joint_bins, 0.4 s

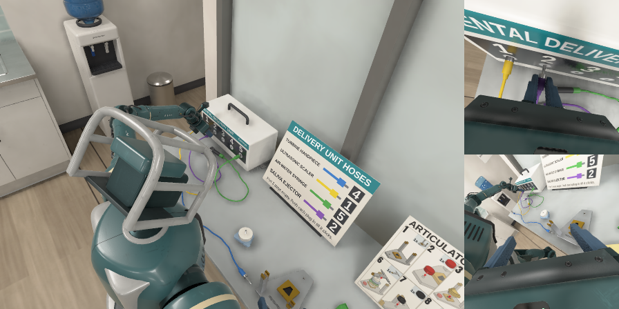R joints -15 31 53 142 -62 97 -8, 250 -251 251, 35 85 -40, 76 -51 -40, 110. L joints 102 82 -124 72 -78 38 -7, 488 627 79, 53 8 -85, 12 -99 -2, 15. Torso joints 438. Base. Camera -26 -436 1035, 38 62 -68, 87 -50 3

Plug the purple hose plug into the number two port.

127 127 130 128 129 129 127 255 129 128 129 128 127 129 129 1 128 128 128 128
